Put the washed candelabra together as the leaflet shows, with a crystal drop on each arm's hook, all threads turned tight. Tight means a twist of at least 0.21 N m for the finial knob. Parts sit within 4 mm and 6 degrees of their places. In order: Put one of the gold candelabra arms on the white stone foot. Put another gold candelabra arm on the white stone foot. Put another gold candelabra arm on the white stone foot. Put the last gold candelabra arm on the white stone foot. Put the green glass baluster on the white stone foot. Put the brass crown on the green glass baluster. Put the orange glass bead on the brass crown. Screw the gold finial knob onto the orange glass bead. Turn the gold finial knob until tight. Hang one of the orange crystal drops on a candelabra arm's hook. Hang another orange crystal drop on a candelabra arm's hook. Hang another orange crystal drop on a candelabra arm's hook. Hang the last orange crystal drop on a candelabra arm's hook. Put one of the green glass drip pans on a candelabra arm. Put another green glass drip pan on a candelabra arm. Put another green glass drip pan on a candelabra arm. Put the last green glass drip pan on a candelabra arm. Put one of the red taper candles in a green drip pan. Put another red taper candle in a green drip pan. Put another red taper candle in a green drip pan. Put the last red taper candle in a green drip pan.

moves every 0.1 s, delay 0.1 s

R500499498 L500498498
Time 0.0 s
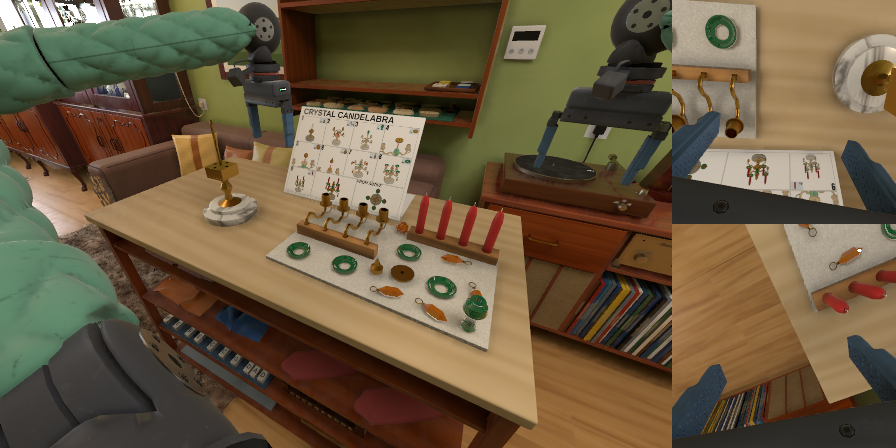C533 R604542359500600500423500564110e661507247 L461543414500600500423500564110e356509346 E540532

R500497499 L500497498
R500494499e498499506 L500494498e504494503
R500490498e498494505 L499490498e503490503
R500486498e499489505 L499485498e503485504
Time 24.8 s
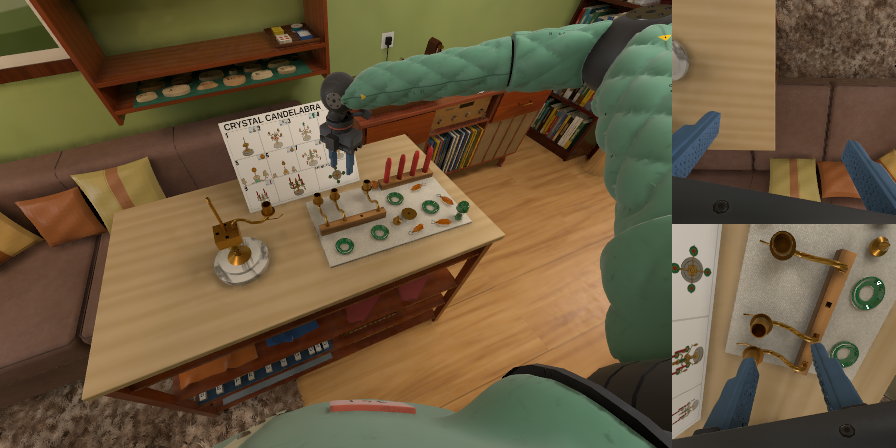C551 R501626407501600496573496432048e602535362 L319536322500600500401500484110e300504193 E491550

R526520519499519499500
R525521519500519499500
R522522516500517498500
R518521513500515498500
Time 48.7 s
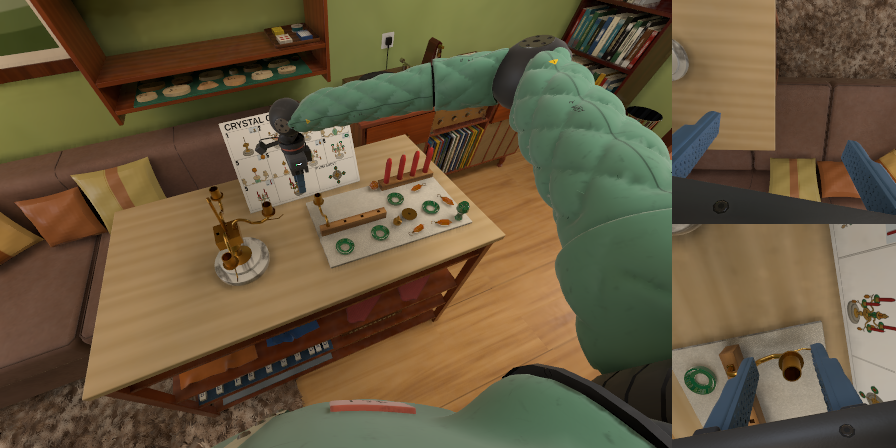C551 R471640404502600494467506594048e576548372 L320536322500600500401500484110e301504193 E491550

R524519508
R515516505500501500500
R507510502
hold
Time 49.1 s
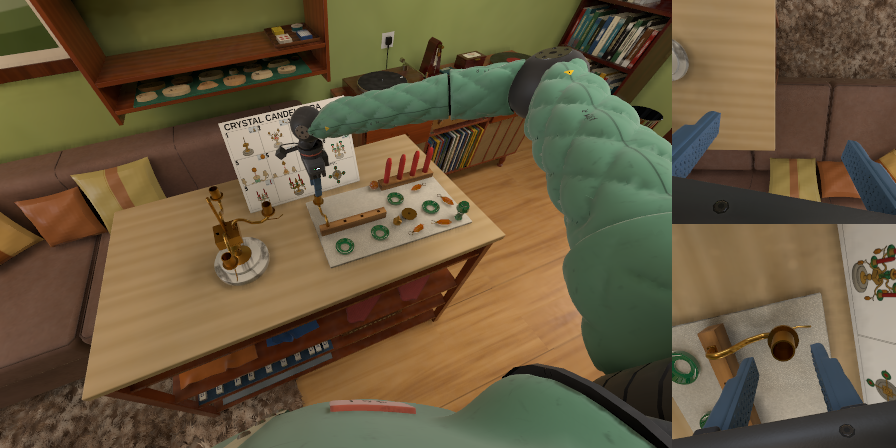C551 R479646407502600494468506595048e582551370 L319536322500600500401500484110e301504193 E491550

hold
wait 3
R498500499
hold
hold
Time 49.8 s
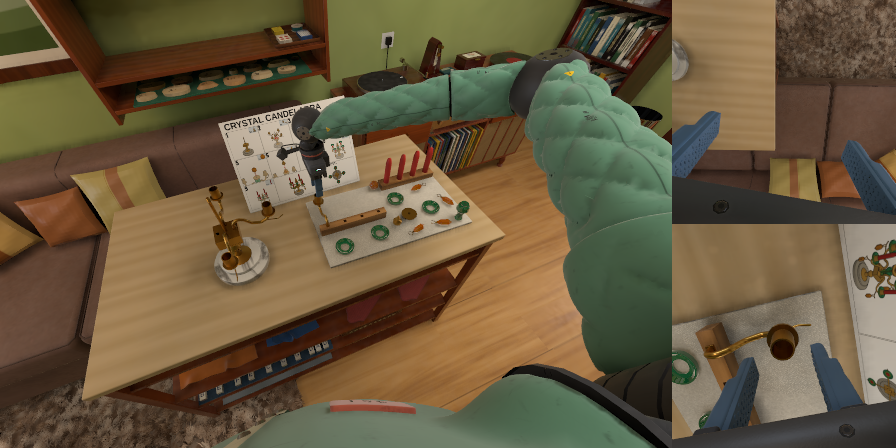C551 R479646407502600494468506595048e582551370 L319536322500600500401500484110e301504193 E491550

hold
R499508498499499500500
R499516497
R499523497
R499522499
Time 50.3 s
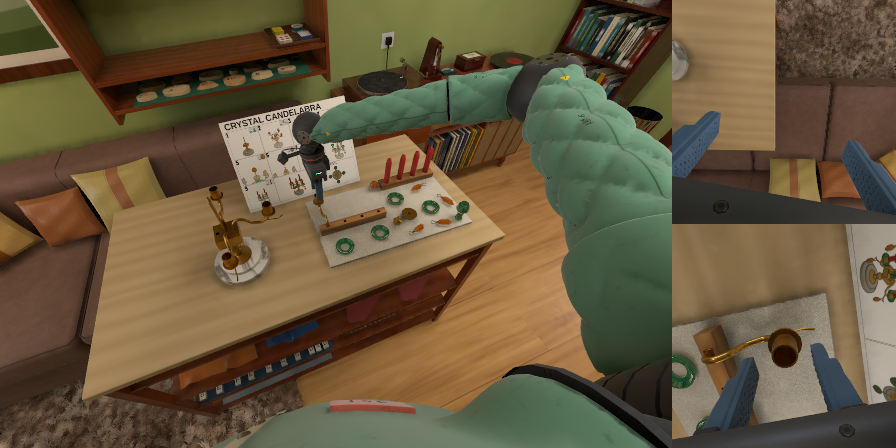C551 R479650406502600493467507594048e582553370 L319536322500600500401500484110e301504193 E491550

R499519499
R499513499
hold
R499502499
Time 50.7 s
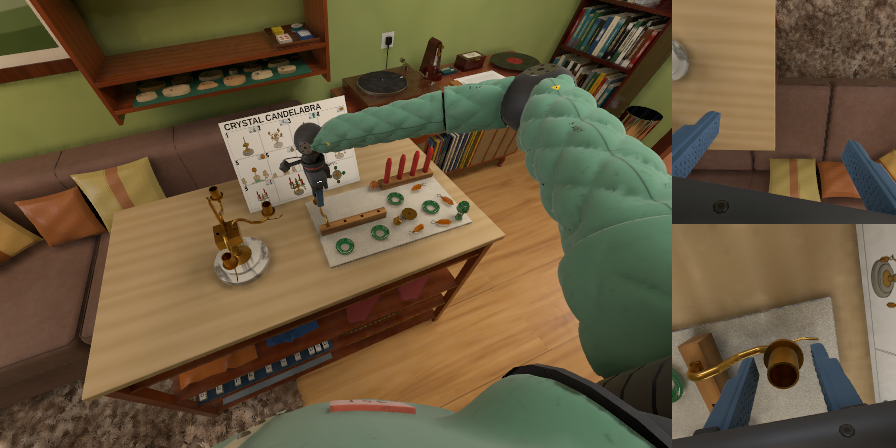C551 R479657406502600493467507594048e581557370 L319536322500600500401500484110e301504193 E491550

R499501499500499500460
R499501499500499500460
R499501499500500500460
R499501499500500500460
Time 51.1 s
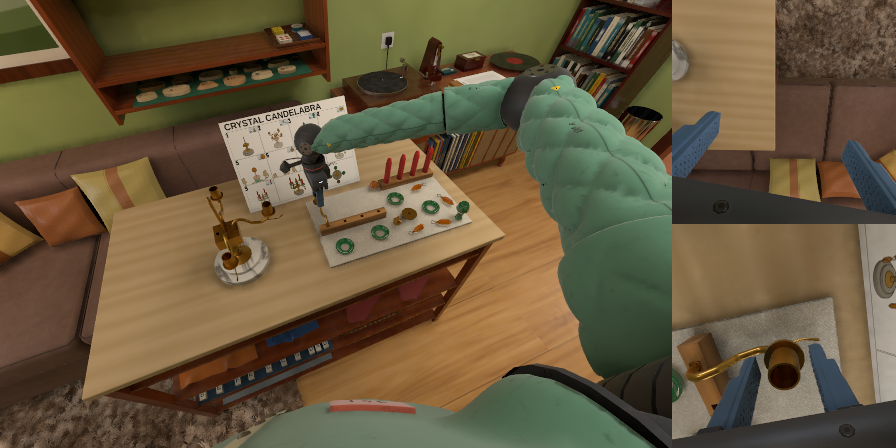C551 R479657406502600493466507594033e581557370 L319536322500600500401500484110e301504193 E491550

R499501499500500499475
hold
hold
hold
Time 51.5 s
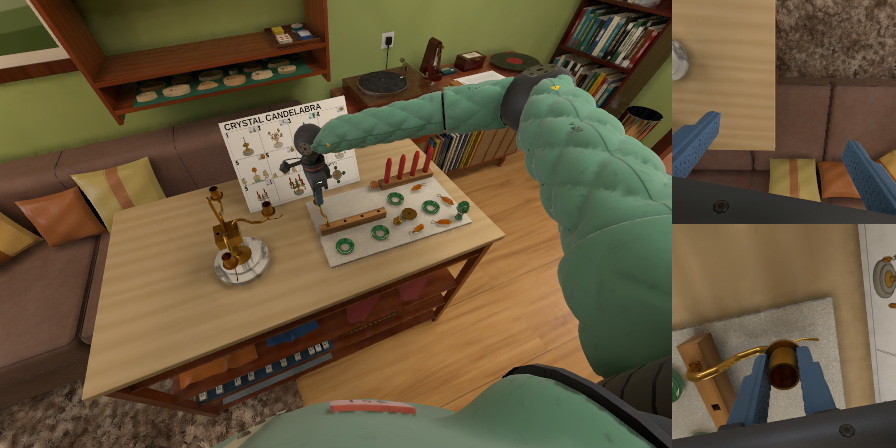C551 R479657406502600494467507594024e581557370 L319536322500600500401500484110e301504193 E491550

R498491500e528494492
R498480501
R498472501
R498473501500500500500
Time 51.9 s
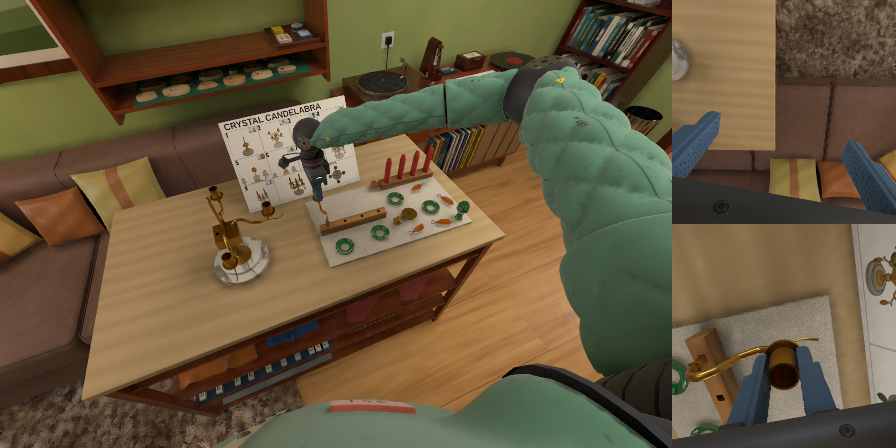C551 R479652406502600493467507594024e581554370 L319536322500600500401500484110e301504193 E491550

R496471501500498501500
R493469501500494501500
R489470499500491500500
R484469498500489500500
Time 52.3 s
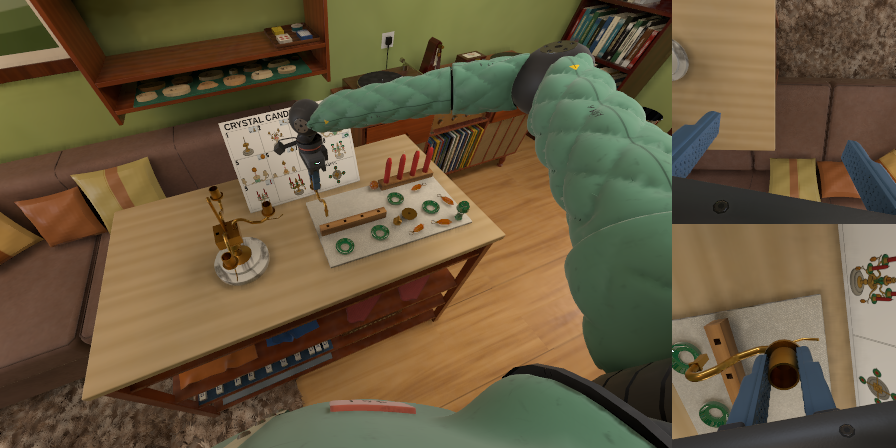C551 R477638407502600494460506591024e581547371 L319536322500600500401500484110e301504193 E491550

R478470497500488500500
R475472496500487501500e514491496
R469471494500485501500e510489497
R466471492500484501500e506489498
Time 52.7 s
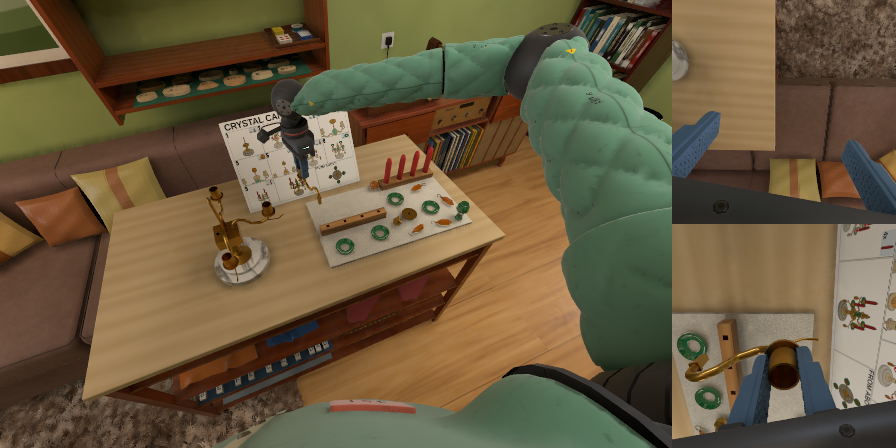C551 R469627405502600495445505583024e576543372 L319537322500600500401500484110e301504193 E491550

R461473490500482501500
R458473489500481501500
R456477487500482501500
R453478486501482501500
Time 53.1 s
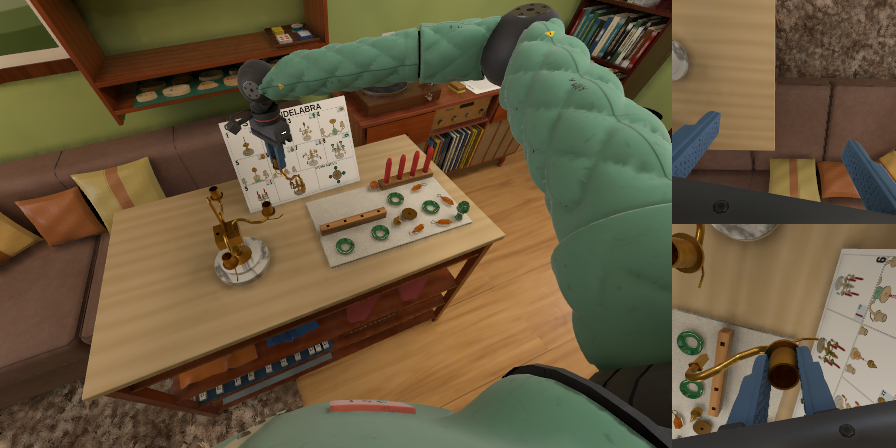C551 R450614401501600495423504564024e560536374 L320537322500600500401500484110e301504193 E491550

R452481484501481501500
R452483482500480501500
R452486479500480501500e495497500
R451488478501481501500e494497500
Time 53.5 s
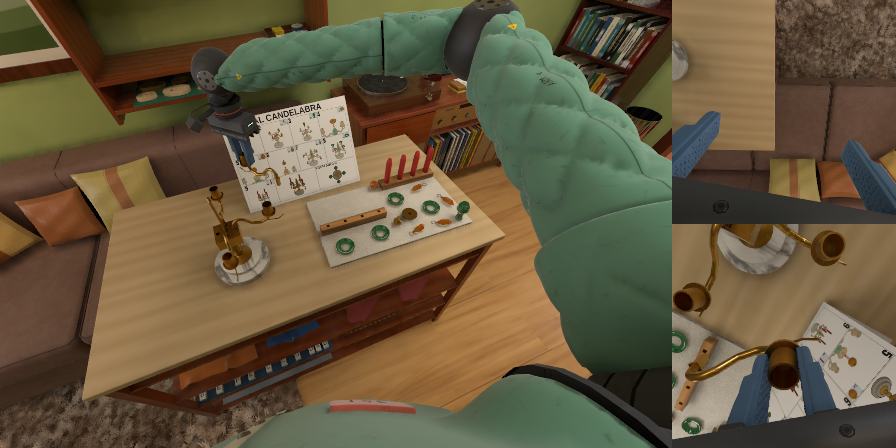C551 R431606393501600496408503540024e543534375 L320536322500600500401500484110e301503193 E491550

R452490476501481501500e495498500
R455493475500481501500e499500500
R457496472500481501500
R461498471501483501500
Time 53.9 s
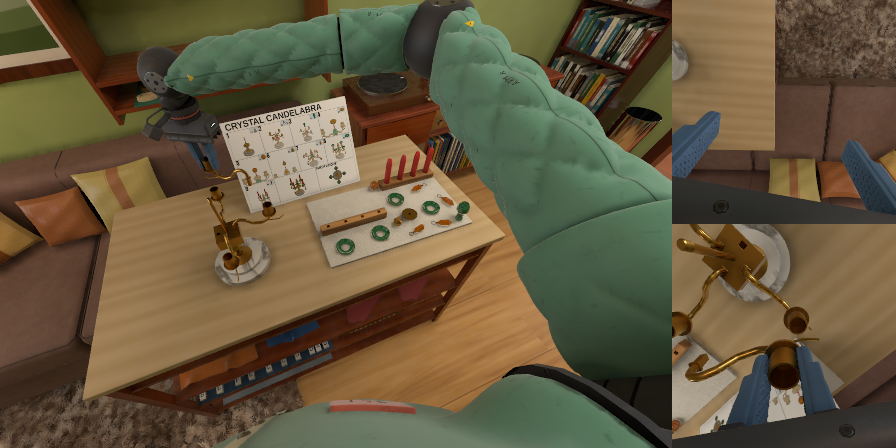C551 R415603384501600497401501516024e530533374 L320537322500600500401500484110e302503193 E491550

R465501469501484500500
R470503469501484500500
R474506467500484500500
R478509465500485501500
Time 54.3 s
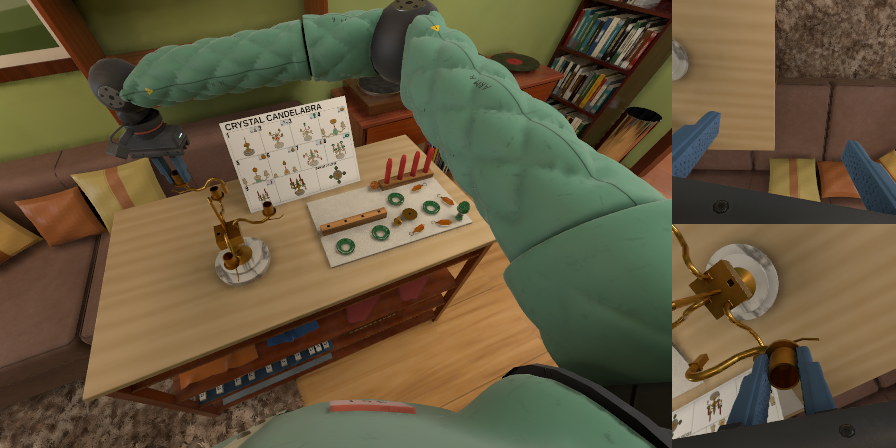C551 R401603371501600499400501492024e516534371 L320537322500600500401500484110e302503193 E491550

R483512463500485501500
R489513464501486500500
R495516463500487500500
R500518466500488500500
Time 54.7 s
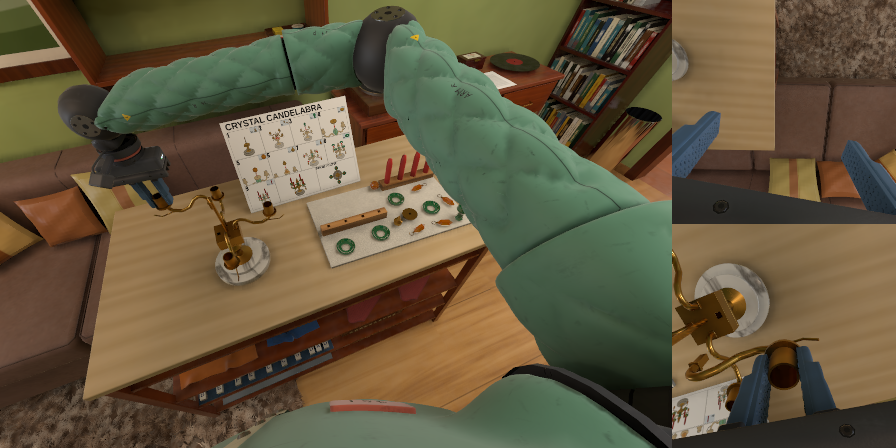C551 R396609354500600500405500469024e508538370 L320537322500600500401500484110e302503193 E491550

R503519474500492500500
R503516483500495500500
R502511492
hold
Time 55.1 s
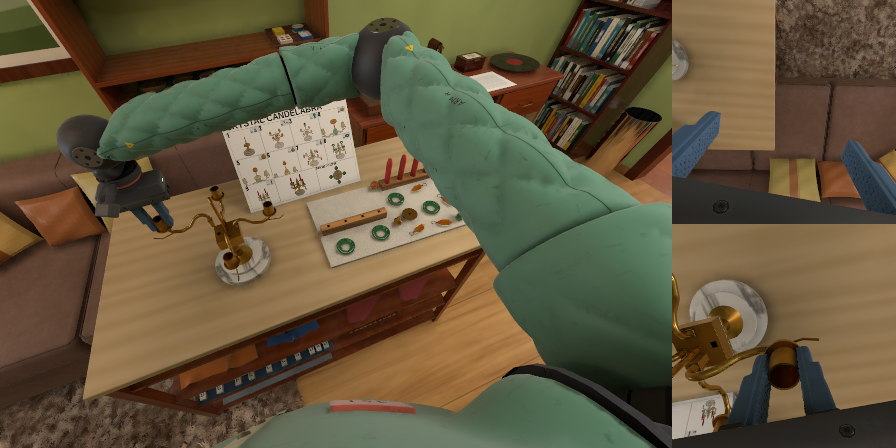C551 R397615346500600500408500461024e508541370 L320537322500600500401500484110e302503193 E491550

R498501500500500499500
R498501500e536493509
hold
hold
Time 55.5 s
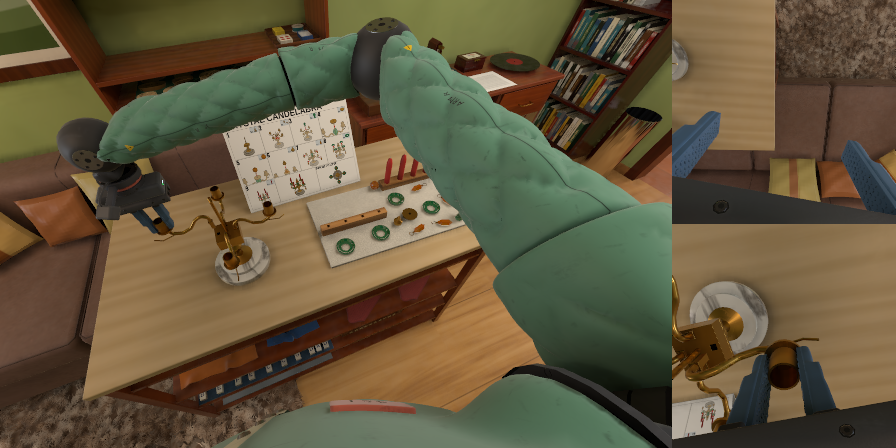C551 R397615346500600500408500461024e507540370 L320537322500600500401500484110e302503193 E491550

hold
hold
R499501501
R499502501
hold
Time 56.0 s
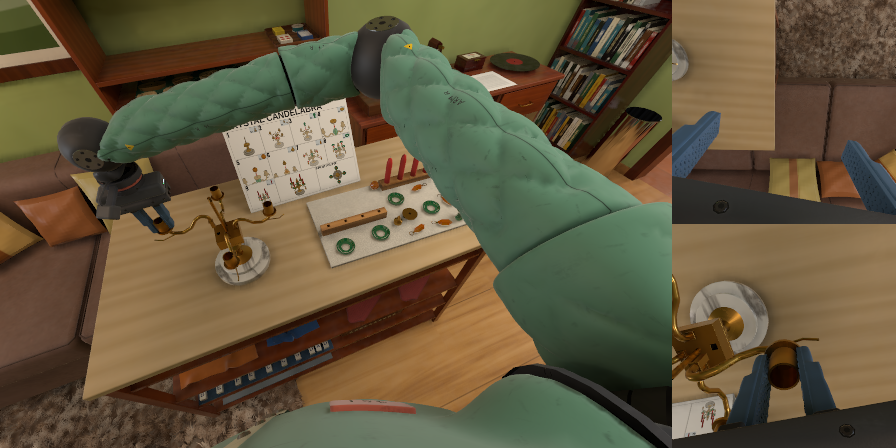C551 R397615346500600500408500461024e507540370 L320536322500600500401500484110e302503193 E491550

hold
hold
R499510500500499500500
R499518500
R500520500499499500500
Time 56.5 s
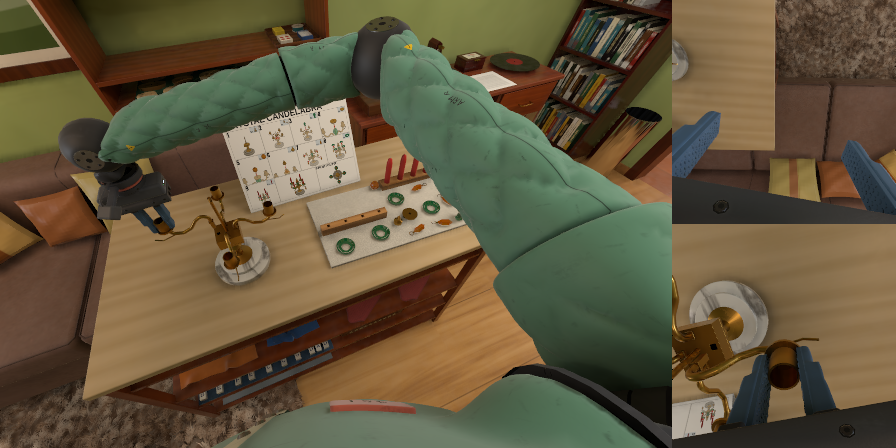C551 R397616346500600500408500460024e507541370 L320536322500600500401500484110e302503193 E491550

R499516500
R499513500
R499512500
R499513500
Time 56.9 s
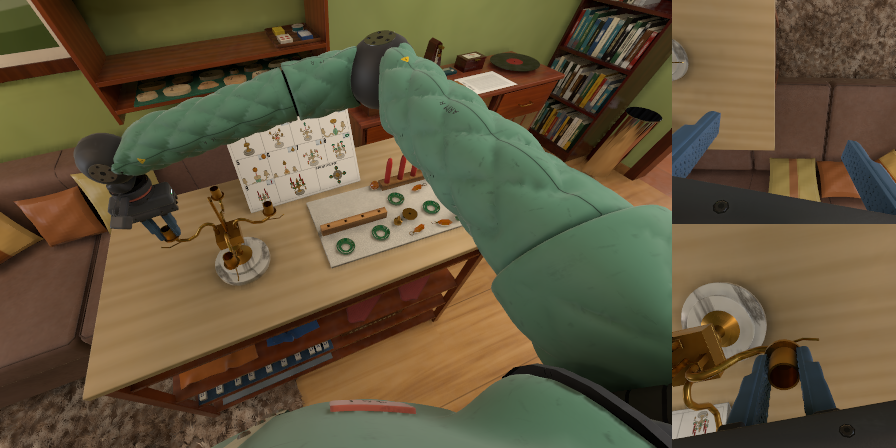C551 R397623346500600499409500459024e507545370 L320536322500600500401500484110e302503193 E491550

R499513500
hold
hold
R499502500
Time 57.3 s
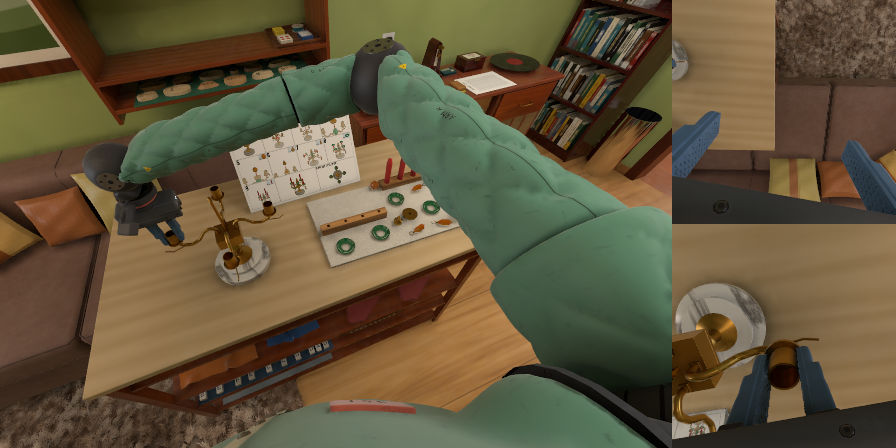C551 R397627346500600499409500459024e507547370 L320536322500600500401500484110e302503193 E491550

hold
R499502500500500500520
hold
hold
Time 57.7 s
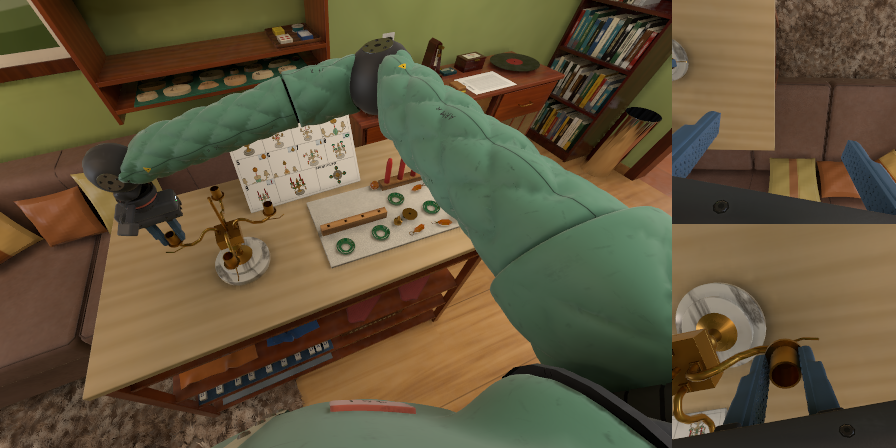C551 R397627346500600499409500459044e507547370 L320536322500600500401500484110e302503193 E491550

hold
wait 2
R498490500
R499478501
R502473501500501500500
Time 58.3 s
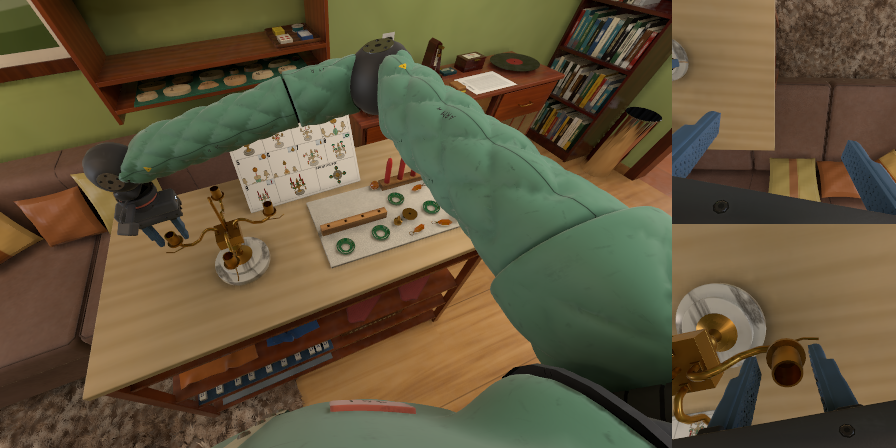C551 R397624346500600499409500459044e508545370 L320536322500600500401500484110e302503193 E491550

R507476499500502500516
R517479499500504500500
R526481500500506499500
R535485500500508499500
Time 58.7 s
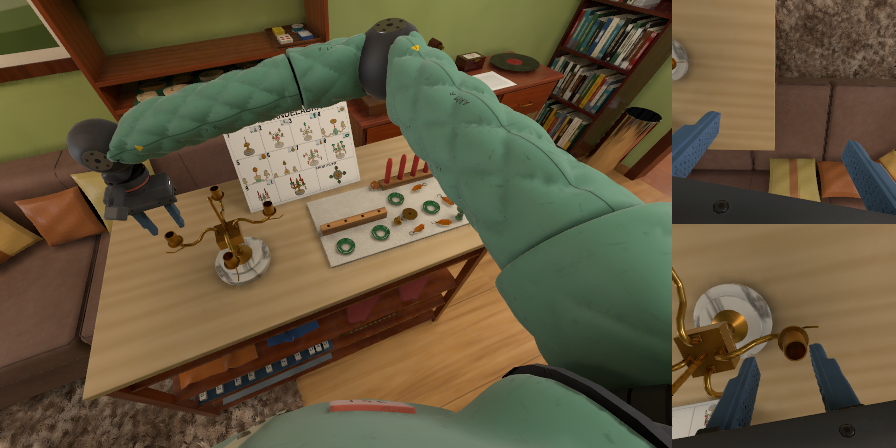C551 R401614346500600499407499462056e512540371 L320536322500600500401500484110e302503193 E491550

R541488501500510500500e581485512
R548490501500513500500e589485510
R553492502500515499500e593488507
R555495503499515499500e596491503
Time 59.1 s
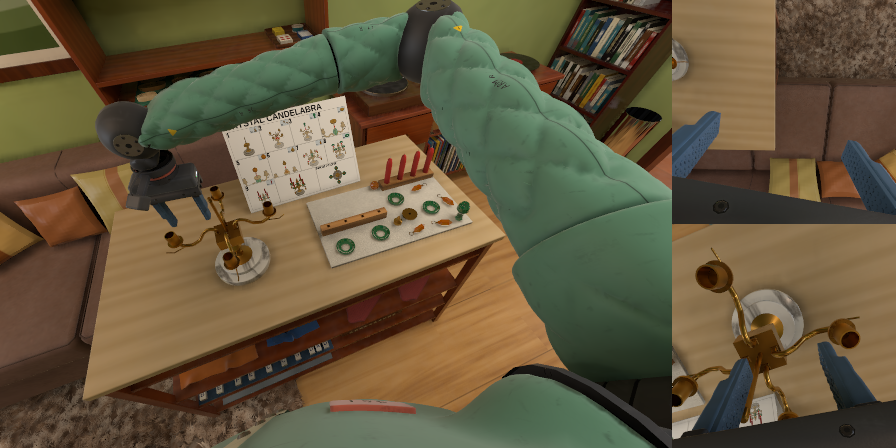C551 R419608346499600500403499476060e528534374 L320537322500600500401500484110e302503193 E491550

R557496504499515499500e603495500
R556498505500515499500e602497495
R557499506500515499500e603498490
R557501507500515499500e604500485
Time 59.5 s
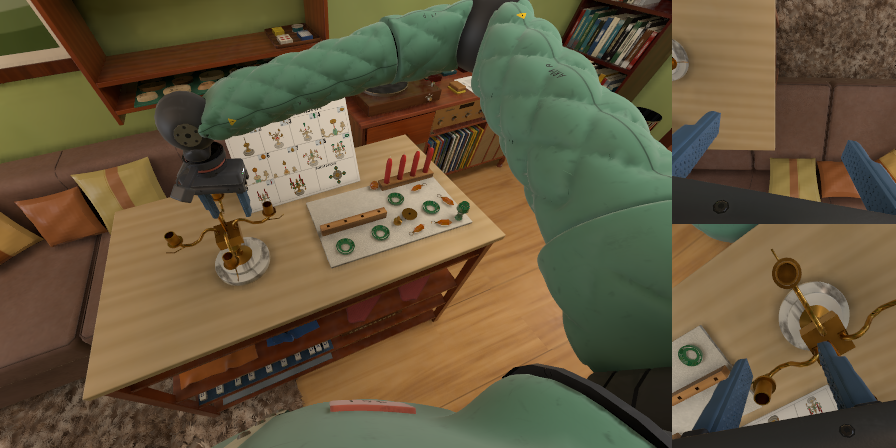C551 R442606348500600500400500498060e552530374 L320536322500600500401500484110e301503193 E491550

R557502508500515499500e608504481
R557504509499515499500e606505475
R556505509499515499500
R555506510500515499500
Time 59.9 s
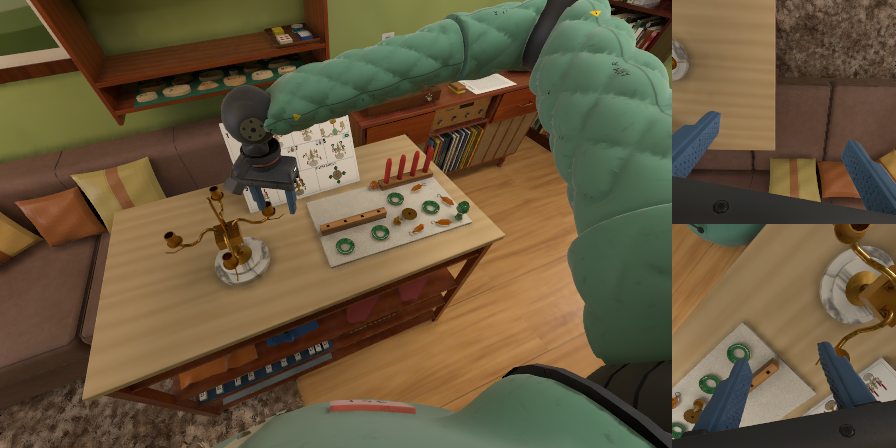C551 R467606351500600500402500520060e577529371 L320536322500600500401500484110e301504193 E491550

R554505511500515499500
R556507513500516500500e604512453
R555509513500516500500e602511448
R555509513500515499500e598512444
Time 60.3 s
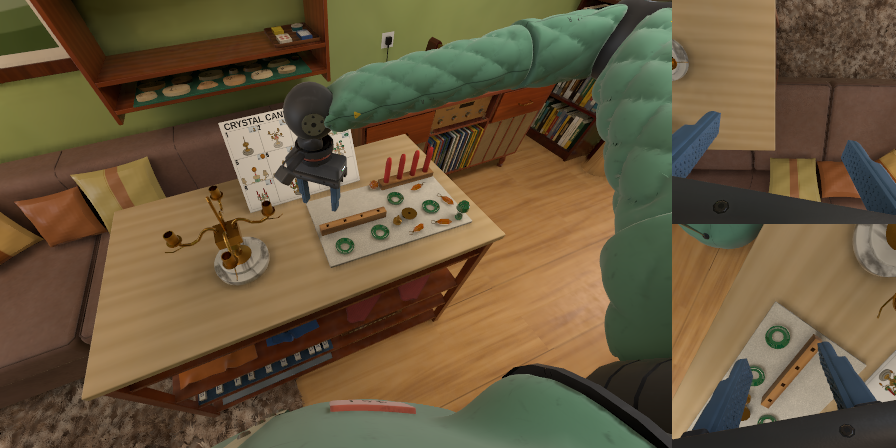C551 R493609356499600500410500544060e609531359 L319536322500600500401500484110e301504193 E491550

R553510514500514499500e592517441
R553511515500515499500e587518438
R553512516500515499500e582519435
R552512517500515499500e578519433
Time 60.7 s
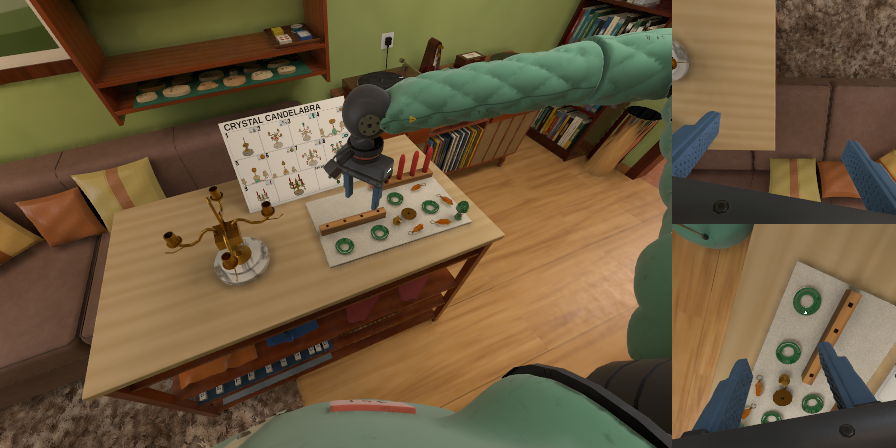C551 R513613362500600500420500560060e625534349 L319537322500600500401500484110e300504193 E491550

R552513517500514499500e572519432
R551514517500511499500e565516433
R552516518500508500500
R550516519500504500500
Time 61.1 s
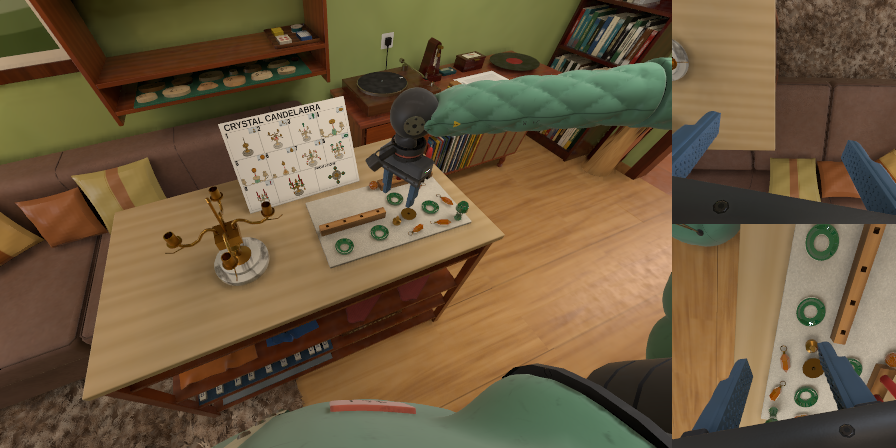C551 R539619370500600500434500575060e648540328 L319537322500600500401500484110e300504193 E491550

R550518520500502499500
R548518520
R547519520
R547521521e529511452
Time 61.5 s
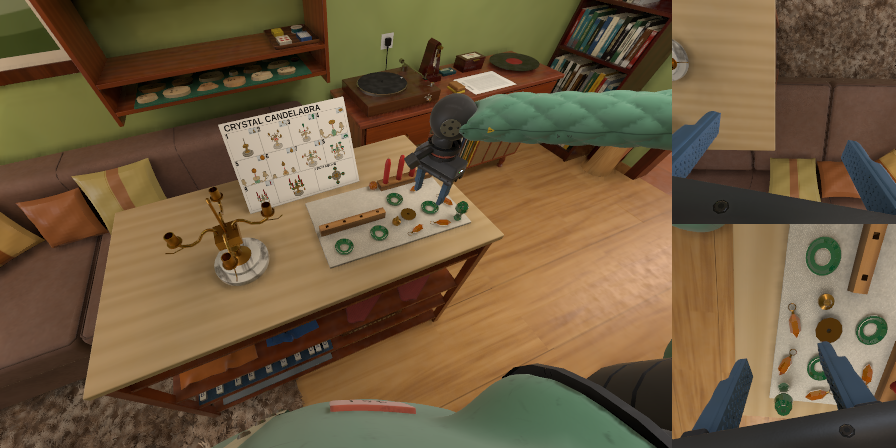C551 R560627378500600500436500577060e658545314 L318537322500600500401500484110e299504194 E491550

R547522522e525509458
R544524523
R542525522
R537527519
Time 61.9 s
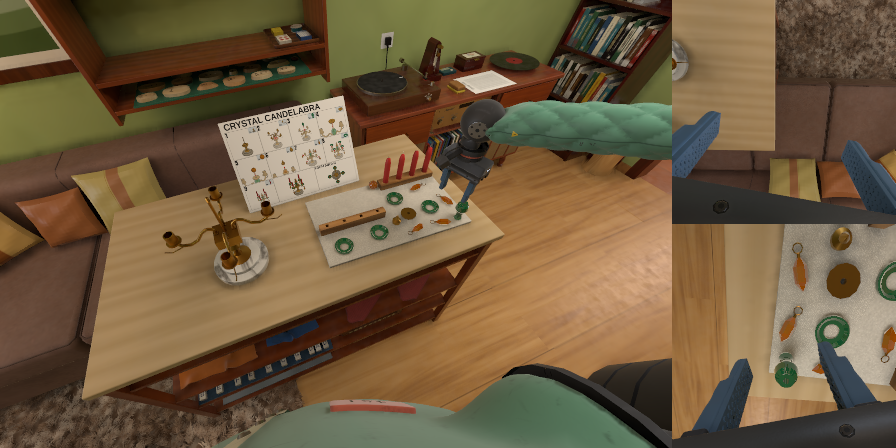C551 R579634387500600500436500577060e662546307 L318536322500600500401500484110e299504194 E491550

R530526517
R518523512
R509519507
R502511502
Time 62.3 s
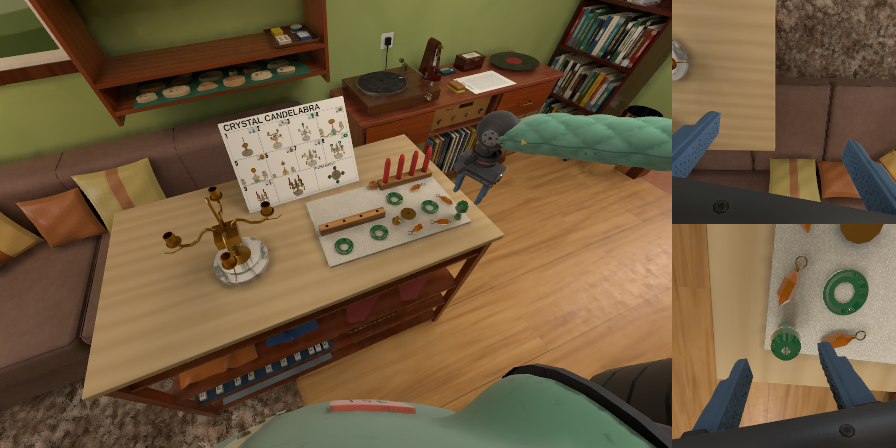C551 R593646394500600500436500577060e664549304 L318537322500600500401500484110e299504194 E491550

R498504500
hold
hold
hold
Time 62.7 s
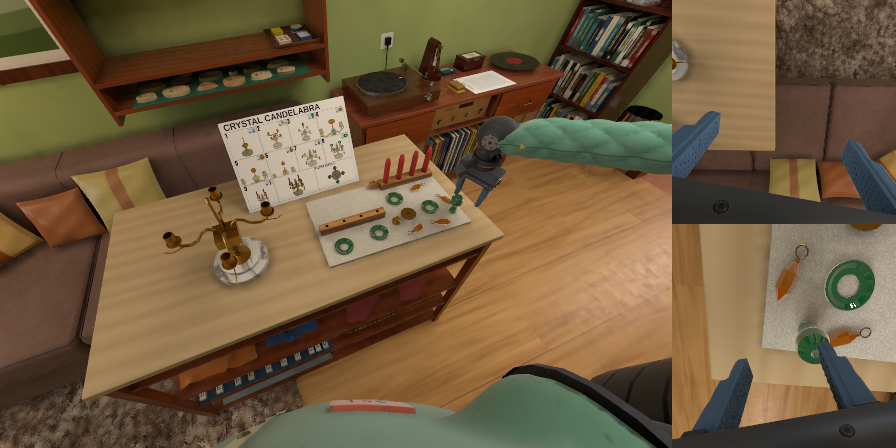C551 R594648395501600500436500577060e664549304 L318537322500600500401500484110e299504194 E491550

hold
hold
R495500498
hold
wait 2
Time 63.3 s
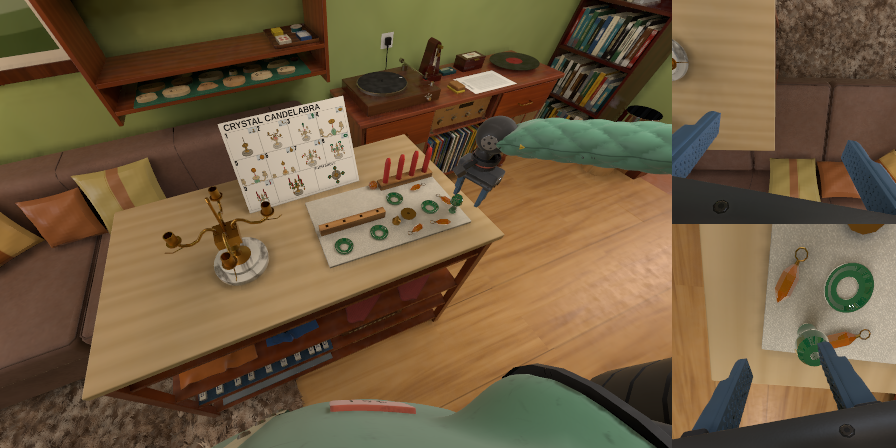C551 R593648395501600500436500577060e664549304 L318537322500600500401500484110e299504194 E491550

R495502508
R493505516e497502506
R492508519e494502511
R493511515
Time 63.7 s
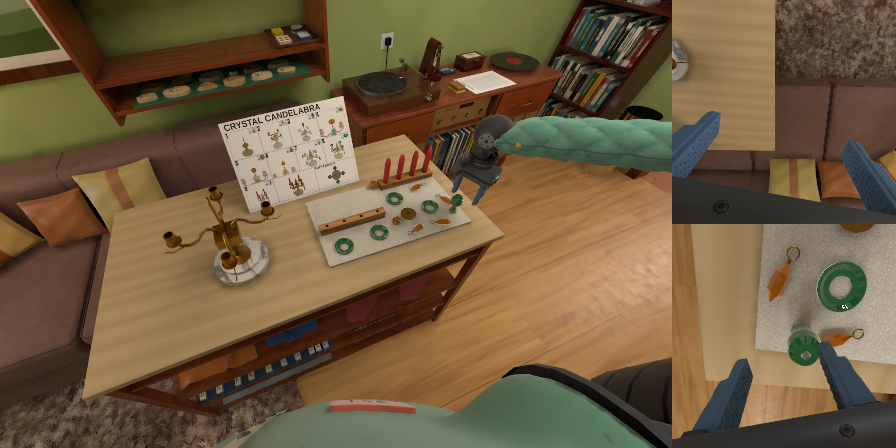C551 R592649399500600500436500577060e661549310 L318537322500600500401500484110e299504194 E491550

R495517508
R496522501
R498521498
R498516498
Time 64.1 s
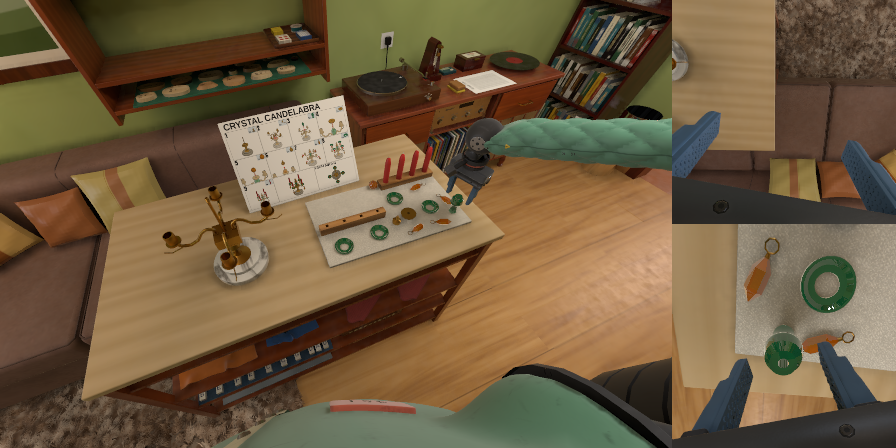C551 R591656402501600500436500577060e659550313 L318536322500600500401500484110e300504193 E491550

R498509499
hold
R496501499
R496501498500499500460
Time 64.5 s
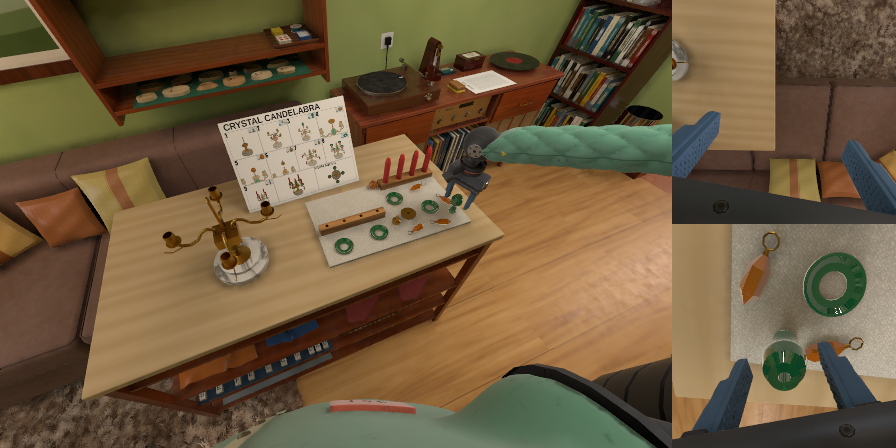C551 R591659402501600500436500577060e658551313 L318536322500600500401500484110e299504194 E491550

R497501498500499500460
R498500499500500501460
R498500499500500501460
R497501499499500500490
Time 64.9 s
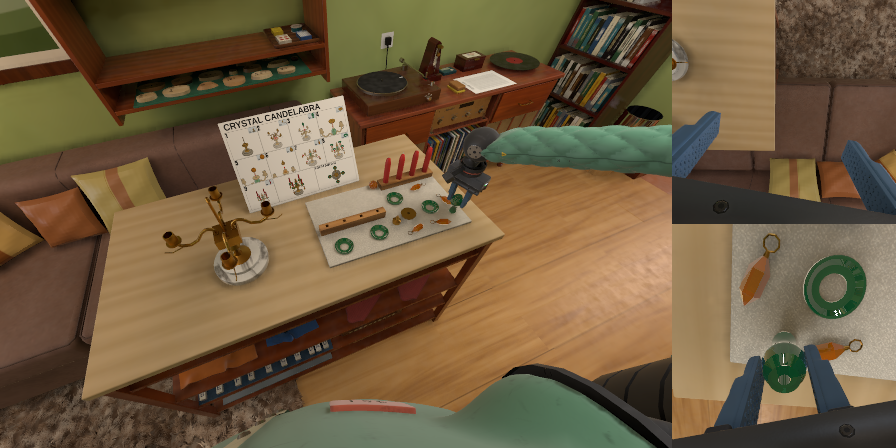C551 R591659402500600501436500577036e659551313 L318536322500600500401500484110e299504194 E491550

R497500499499500500490
R497500499500500500490
hold
hold
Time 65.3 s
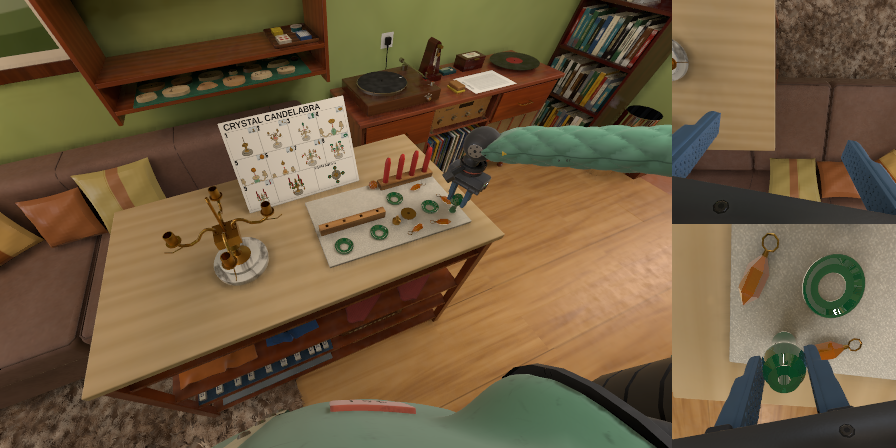C551 R591659402500600501436499577036e659551313 L318536322500600500401500484110e299504194 E491550

hold
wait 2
R497492499
R495483498
R486478496
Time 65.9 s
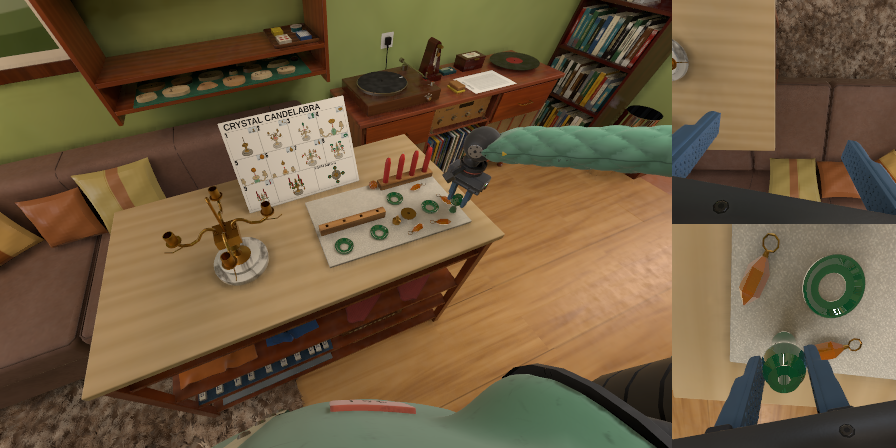C551 R591658402500600501436499577036e659551313 L318536322500600500401500484110e299504194 E491550

R475477493499501500500
R462476490499502500500e499497502
R453476488499502500500e497496505
R448476487499502500500e496497507
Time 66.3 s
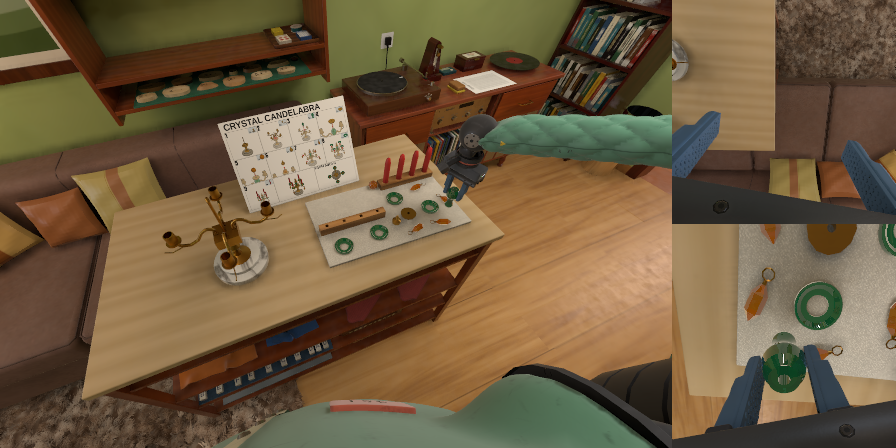C551 R580647399500600501438500578036e656547317 L318536322500600500401500484110e299504194 E491550

R447477486499502500500e496500506
R447477486500502500500e494499507
R447478486500503500500e496499506
R448478486499503500500e495499506
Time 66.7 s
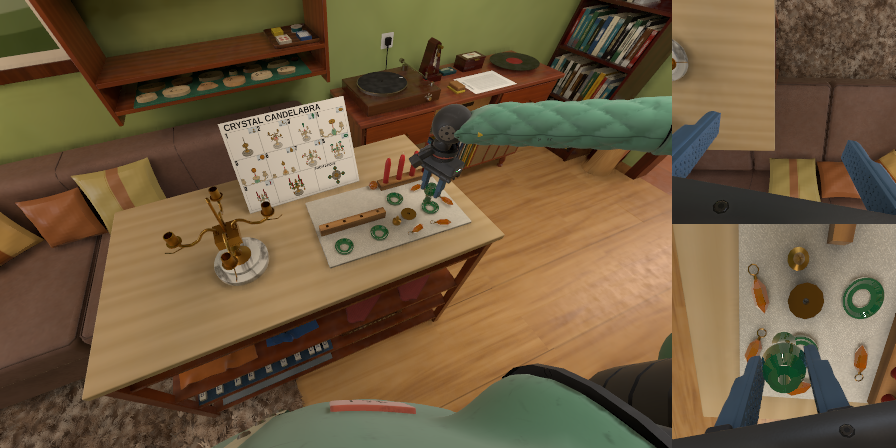C551 R561638394500600501440500580036e651545324 L318537322500600500401500484110e300504193 E491550

R446478486499503500500e493497508
R447481486e494498507
R446477487500502500500
R447480486500503501500
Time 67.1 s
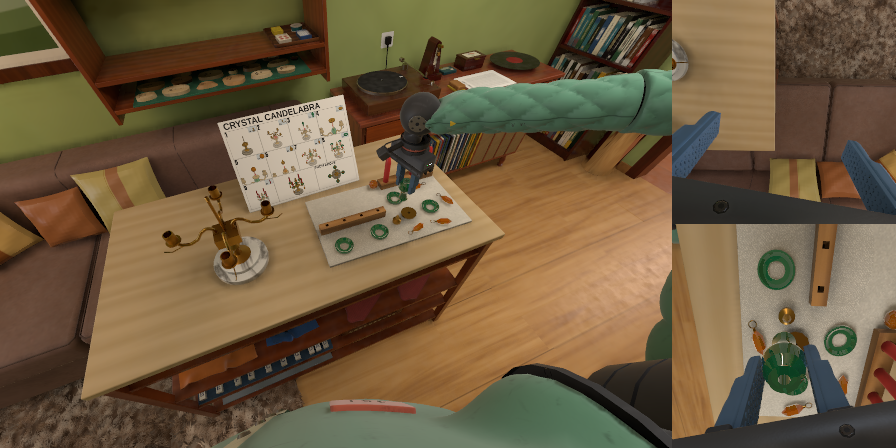C551 R540629389501600500443500582036e640541336 L319536322500600500401500484110e300504193 E491550

R447481486500503501500
R448480486499502500500e494496505
R447479486499502500500e491493506
R447480486500503500500e492496505
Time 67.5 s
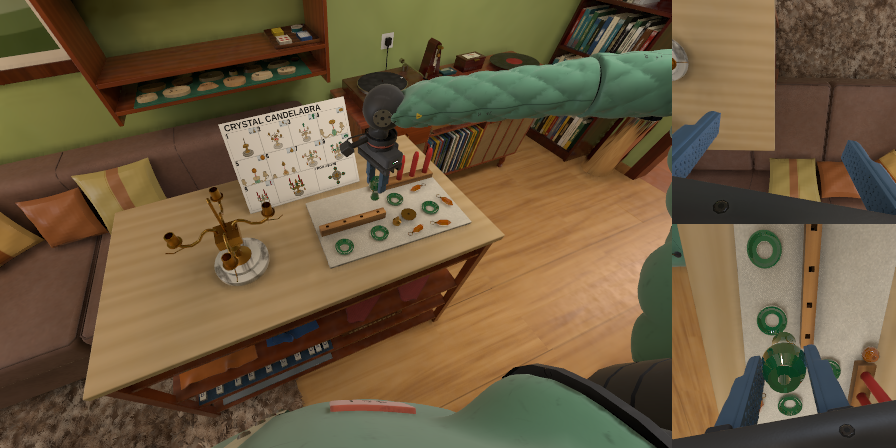C551 R516620382500600500446500584036e622536351 L319537322500600500401500484110e300504193 E491550

R446479486500503500500e492498505
R448481486500502500500e495497503
R448481487500502500500e494496503
R447481487500503500500e494495503
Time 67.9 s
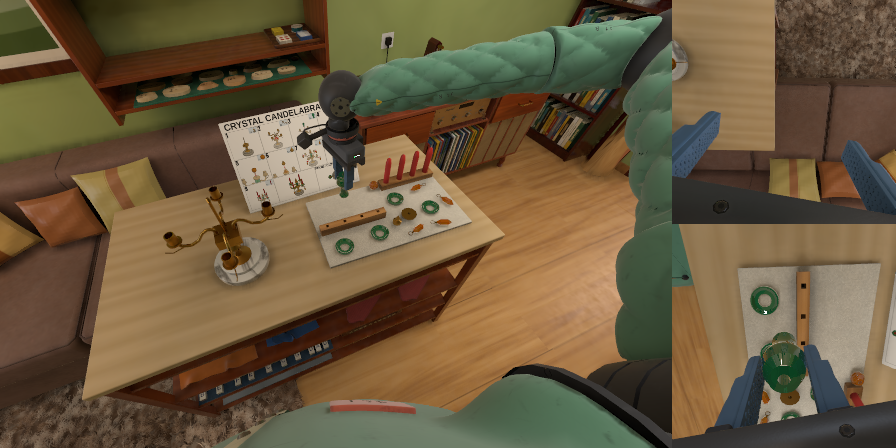C551 R495610376501600500450500586036e604531361 L319536322500600500401500484110e300504193 E491550

R448480487500503501500e494495502
R447481486500503501500e494496502
R448482486e494495501
R447482487500502500500
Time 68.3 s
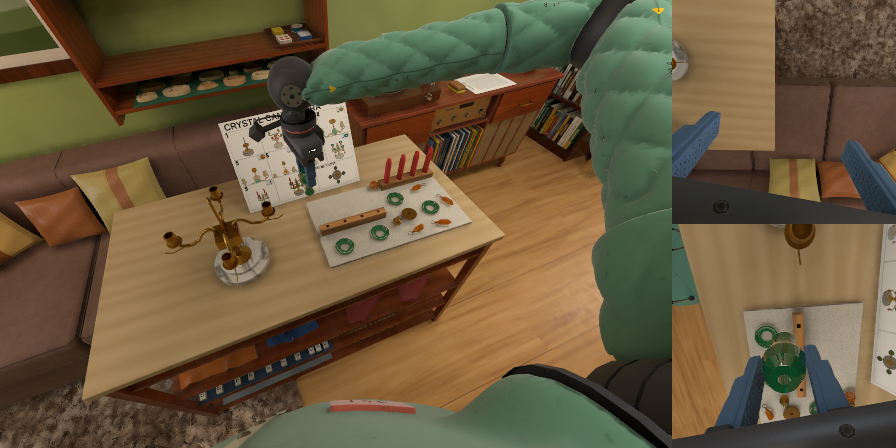C551 R476603371500600500453500588036e588527367 L319537322500600500401500484110e301504193 E491550

R448481487500503500500
R447481487500503500500
R447482486500503500500
R448483487500502500500e494494500
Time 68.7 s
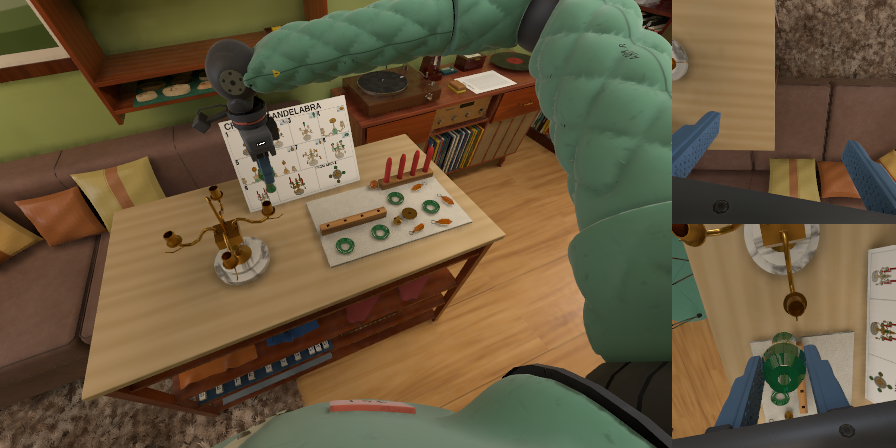C551 R454595366501600500456500590036e567522371 L320536322500600500401500484110e301503193 E491550

R447484486500502500500e494493500
R450486487500502501500e497494499
R456489489500502501500
R466493492
